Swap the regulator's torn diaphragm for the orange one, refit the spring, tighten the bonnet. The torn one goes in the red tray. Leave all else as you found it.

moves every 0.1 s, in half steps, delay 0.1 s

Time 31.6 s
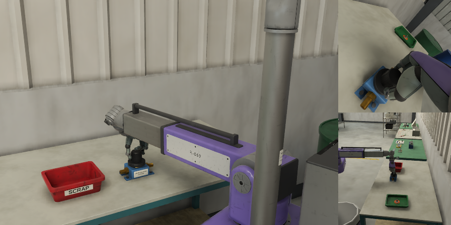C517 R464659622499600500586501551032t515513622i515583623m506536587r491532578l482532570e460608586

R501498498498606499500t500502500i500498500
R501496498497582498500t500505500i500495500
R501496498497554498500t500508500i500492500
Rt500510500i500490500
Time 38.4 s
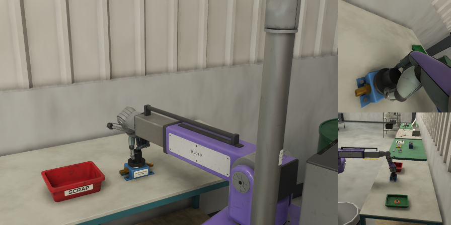C517 R464659622499600499552501585032t515513622i516583623m506537587r491531579l482532571e468608579

R501496498499610497500
R500496500499612497500
R501496498499608497500t500501500i499498500
R501496498499586497500t500505500i499494500
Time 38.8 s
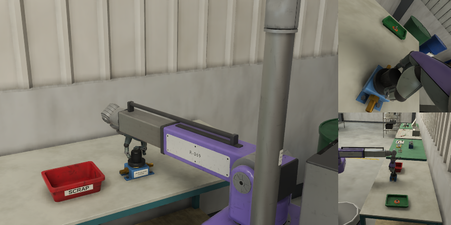C517 R464659622499600500593501536032t515513622i516583623m506537587r491531579l482532571e457608589

R501496498498558499500t500508500i500491500
R503498499t500510500i500489500
R503498502498504499500i500490500
R503498499498484499500t501496500i500498500
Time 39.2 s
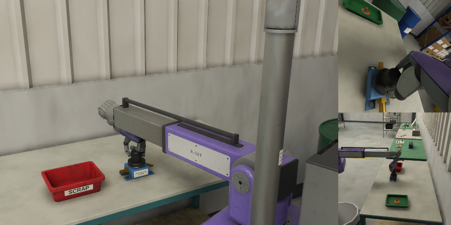C517 R464659622500600500600500493022t515518622i515575623m506537587r491531579l482532571e453608600

R503498499500468500500t502509498i502486498m500499498r500500497l500500498
R502500501500436500500t502523493i504473494m500498496r500499496l501499497
R500498500500406500500t502533489i505465489m500498496r500499496l502499496
R500498500500388500500m500498496r500499496l502500496
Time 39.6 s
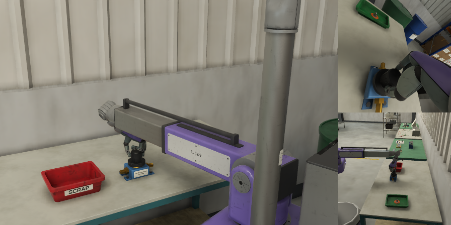C517 R465659622500600499597500523020t515518622i515572623m506535584r491531576l482531568e456608591

R499498502502382501500t505534488i502463488m500498496r500499496l502500496
R496498502502382501500t512533488i494465487m500499496r500499496l501499496
R496498499502382501500t515533488i494465487m500499496r500499496l501499496
R499498497501382503500t514533488i501464488m500499496r500499496l501499496
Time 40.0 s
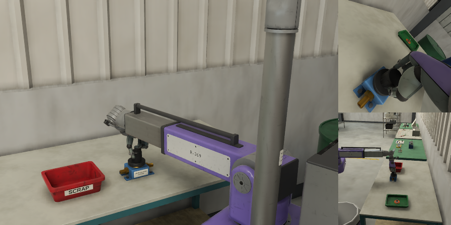C517 R464659623501600499552500585018t511519622i517571623m506533579r492530572l484530563e472608577

R499498497501382503500t509531489i505466490m501499496r500499496
R498498496501380503500t503529490i505468491m501499496r500499496l500500498
R497498498502386501500t501527492i505469492m500499496r500499496
R498498499502414504500t500525492i505471492m500499496r500500496l500501499
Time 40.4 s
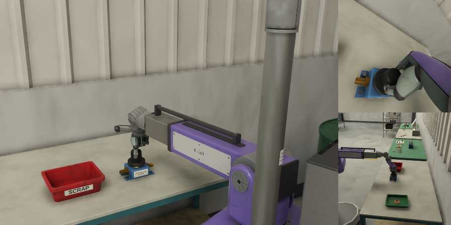C517 R464658623501600499475501597017t519520622i514572623m507532574r492528568l484530559e490607577

R499496497501442503500t500524493i504472493m500500497l500501499
R499494497501466503500t500524493i504473494m500500497r500500497l500501499
R499492497499480502500t500526492i504472493m500501498r500500497
R501492498499490502500t501527491
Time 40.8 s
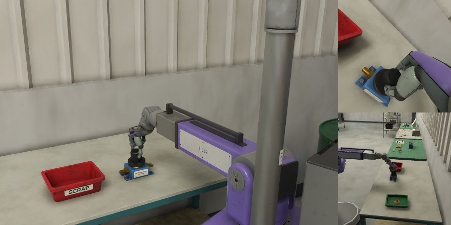C517 R464658622500600501442500581018t517518622i514571623m507532570r492528566l483531557e496607580

Rt501526492
hold
hold
R503478499
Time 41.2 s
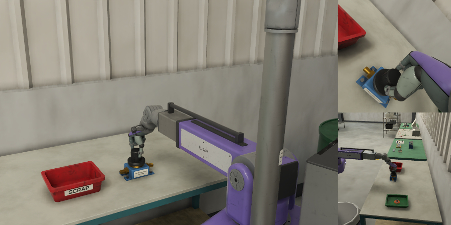C517 R464657622500600500439500579018t517518622i514571623m507533570r492528565l483531557e496607581

R502456501
R501428506500502500500t500527492r500501498
R501418520500504500500
R500440556500506500500
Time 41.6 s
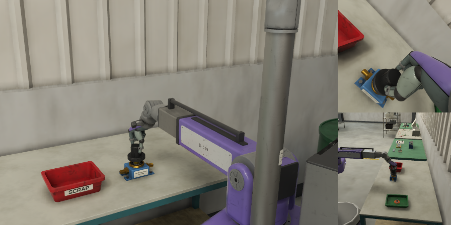C517 R464648623500600500440500580018t516518622i514571623m507533570r492529564l483531556e496597582

R500480592500508500500
R499520611500510500500
R499544608500512500500
R499572589500512500500
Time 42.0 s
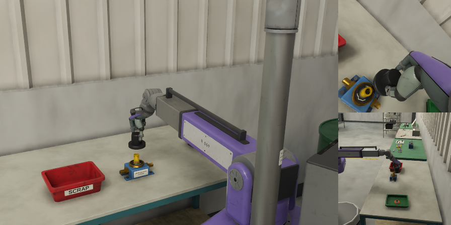C517 R463646640500600499445501583018t514518622i514571623m507533570r492529564l483531556e493598600

R501590569503510499500
R502598543503510499500
R501590523502510501500
R502568508502508501500t502526492
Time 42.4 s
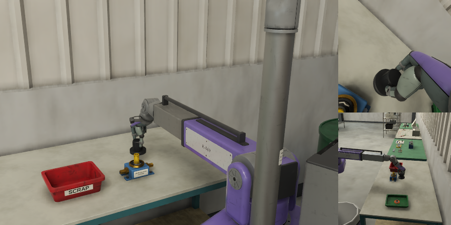C517 R463660653500600499450501587018t514518622i514571623m507533570r492529564l483531556e492609608

R502542501t501520495i503479496
R501520498t500507499i501493499r500500499
R501508498500502500500t501500500i500501500r500500501l500500501
Rt501500500r499500500l499500500
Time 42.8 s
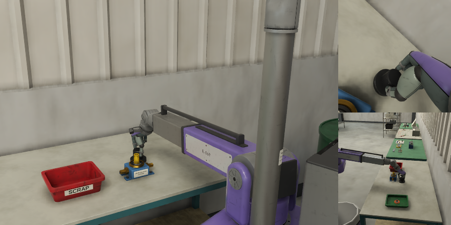C517 R463671654500600500453500588020t514517622i514572623m507533570r492529564l483531556e491618609

Rt501499500r500500499l500500499
Rt500499500i500501500r500500499l501500500
Rt500497500i500502500l501500500
Rt500495500i500507500m500500504r500500503l501499504
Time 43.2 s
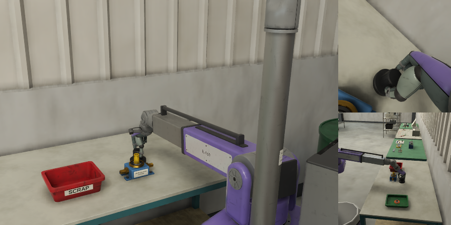C517 R463671654500600500454500589023t514515622i514574623m507533570r492529564l483531556e491619609

R501498498t500493500i500509500m500501505l500500505
Ri500509500m499502511r499501509l500501510
R501494498t500498500m499501507l500501506
R502476497m500501504l500500506
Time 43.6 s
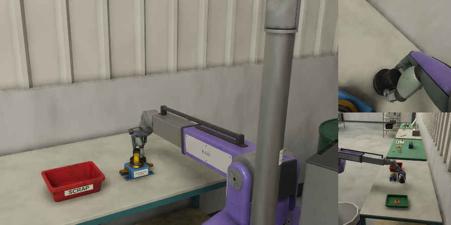C517 R463671654500600500454500589035t514509622i515584623m506534579r492530573l482531564e491618609

R502456497498500503500t501502500i501499500m500502508r500502505l500501507
R507444493494502515500t501505500i501495500
R512442489491506528500i500495500r500501503
R518448478486508534500i500493500
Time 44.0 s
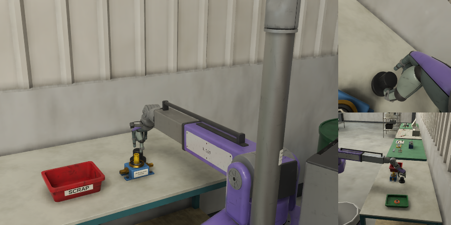C517 R464662653491600497455499589030t515513622i515581623m507536586r492531578l482532570e495611608

R522452469485510536500
R525464457486508539500t500501500i500496500
R531474448486508539500t500502500
R530488443485508536500t500502500
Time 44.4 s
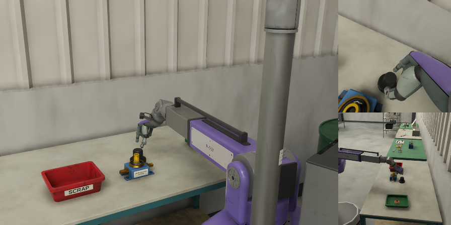C517 R467655645466593488461497592025t515515622i515576623m507536587r492531579l482532571e508609603

R531496441485508536500t500503500
R530500443484508537500t500504500
R530500446484508537500t500505499i500495500m500500499r500500499l500501500
R528504449485508536500t500499500i499500500m500501500
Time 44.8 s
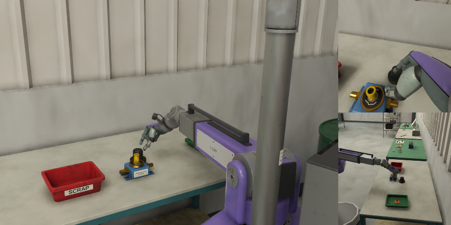C517 R472654633444581482467498594021t515519622i515575623m507536587r492531579l482532570e520614593

R524504454485508536500t500501500i500499500
R520504463485508536500i500502500
R515502474486508534500t500501500
R510502485491506523500
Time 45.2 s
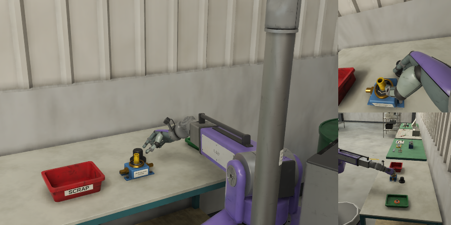C517 R475654626425563479473500596021t515520622i515575623m507537587r492531578l482533570e529622586

hold
hold
hold
R486506495
R471514492
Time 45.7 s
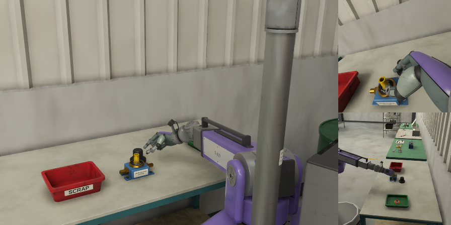C517 R476654625422559479474500597021t515520622i515575623m507537587r492531578l482533570e530624585

R457524488
R456528487t500502500i500499500
R460526487t500505500i500496500
R472520491
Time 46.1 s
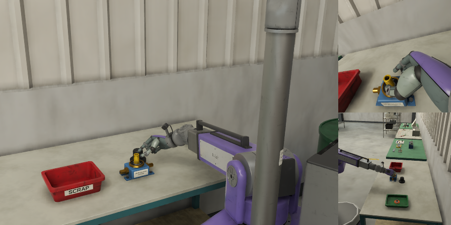C517 R469658623422559479474500597021t515520622i515575623m507537587r492531578l482533570e524627584

R486510495t500505500i500496500
Rt500504500i500496500
Rt500504500i500496500
R501498498t499504500i500495500
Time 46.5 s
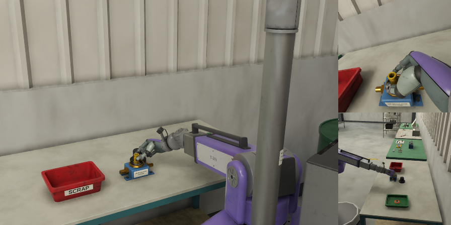C517 R465661622422559479474500597011t516526622i515569623m507537587r492532578l482533570e521629583

Rt499504500i500495500
Rt499505500i500495499
Rt500505500i500498500
Rt500502499i500497500
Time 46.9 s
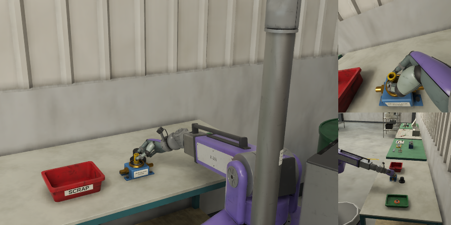C517 R465661622422559479474500597006t515530622i515565623m507537587r492531578l482533570e521629583

Rt501507497i501492498m500499498r500499498l501499499
Rt501511496i502486497m500498496r500499496l501499496
Rt501513496i502486497m500498496l502499496
R500488500m500498496r500499496l502499496
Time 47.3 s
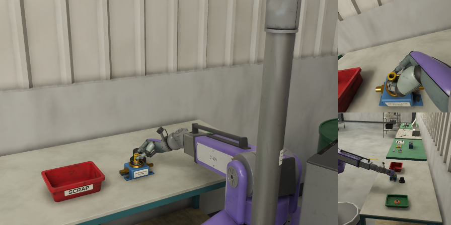C517 R465661622422559479474500597003t515531622i516564622m507535584r492531576l482532568e521629583

R500472500t502513496m500498496r500499496l502500496
R504448498m500498496r500499496l501499496
R509428494500502500500m500499496r500499496l501499496
R529430483m500499496r500499496l500499496
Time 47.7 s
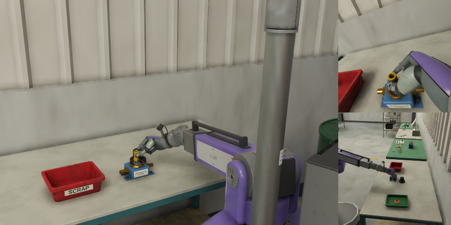C517 R465655622422559479474500597002t515531622i516563622m507533580r492530572l484531562e522622583

R559452468500504500500m500499496r500499496
R578492457m500499496r500499496
R581534453499504502500m500499496r500499496l500501498
R568568462499504502500
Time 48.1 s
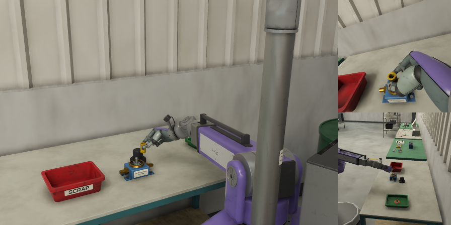C517 R476648616422560481477500597001t515531622i516563622m507532575r492528568l483530559e532619574

R550588474500504500500m500500497r500500497
R530596484501504498500
R517590490501504498500
R509572494500504500500m500501498r500501498
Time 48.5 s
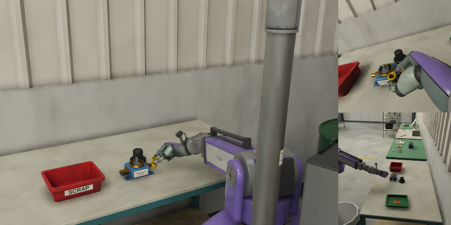C517 R485665611421559484480500598001t515531622i516563622m507532572r492528565l483531557e538634569

R504548498
R501526498t501507498i501494499m500500499r500500499
R500512500t500501500i500499500m500499501r500499501
Rt500499500i500501500
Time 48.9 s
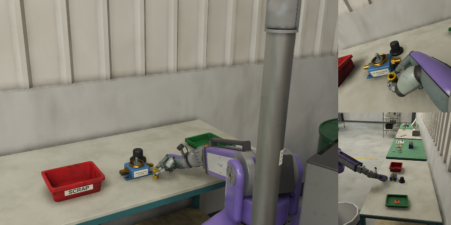C517 R486674611420559485481500598002t515531622i516564622m507533570r492529565l483531557e538640569

hold
Rt500499500i500501500
Ri500501500
Rt500495499i499505500m500500501
